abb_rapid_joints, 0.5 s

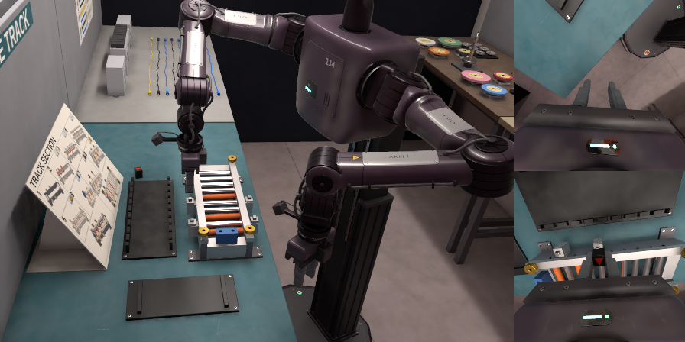R joints 99 26 -116 101 -67 4 3, 455 -97 118, 0 0 -100, -33 -94 0, 21. L joints 105 82 -118 123 -78 -6 -120, 355 350 137, 1 0 -100, -94 -35 0, 33. Torso joints 857. Base. Camera 862 966 898, -43 -73 -53, -89 46 8
T_ROB_R: MoveAbsJ [99.4,26.2,-116.2,100.8,-66.8,4.2,2.6], vmax, fine, tool0;
T_ROB_R: g_MoveTo 21.2;
T_ROB_L: MoveAbsJ [105.0,82.0,-117.8,122.8,-77.7,-5.6,-120.1], vmax, fine, tool0;
T_ROB_L: g_MoveTo 32.7;
Set_torso [856.6];
Set_base [0.0,0.0,0.0];

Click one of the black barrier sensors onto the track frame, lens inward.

T_ROB_R: MoveAbsJ [98.6,24.9,-116.5,99.8,-66.4,4.0,1.3], vmax, fine, tool0;
T_ROB_R: g_MoveTo 0.0;
T_ROB_L: MoveAbsJ [105.0,82.0,-117.8,122.8,-77.6,-5.6,-120.2], vmax, fine, tool0;
